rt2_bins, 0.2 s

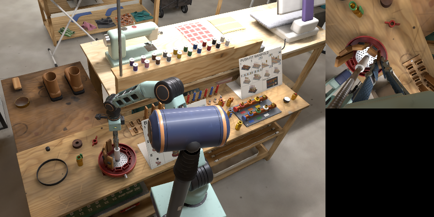R 479 240 152, 1 -1 -100, 99 -15 1, 11. Base. Camera -443 394 1378, 63 -28 -72, -33 -94 8

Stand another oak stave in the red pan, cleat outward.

0 128 128 128 128 128 128 207 128 128 128
